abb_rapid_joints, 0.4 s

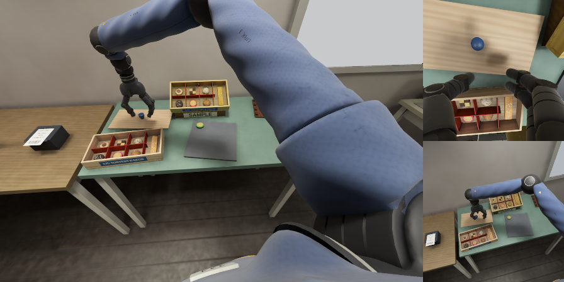R joints 109 6 -124 67 -70 29 -97, 932 -3 102, -2 -3 -100, -38 -92 4, 65, tips 0 -51 177, 15 35 178, -15 37 178. Torso joints 635. Base. Camera 132 -36 632, 63 -29 -72, -42 -91 0
MoveAbsJ [108.6,5.8,-123.9,67.5,-69.6,28.9,-96.8], vmax, fine, tool0;
g_MoveTo 64.9;
Set_thumb [0.0,-51.4,177.1];
Set_index [15.2,35.4,178.2];
Set_middle [-15.2,36.6,178.3];
Set_torso [635.3];
Set_base [0.0,0.0,0.0];

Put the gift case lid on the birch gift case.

MoveAbsJ [105.2,-0.1,-127.3,52.2,-69.2,34.0,-102.8], vmax, fine, tool0;
g_MoveTo 40.2;
Set_thumb [0.0,-31.9,177.1];
Set_index [15.2,28.6,178.2];
Set_middle [-15.2,28.8,178.3];
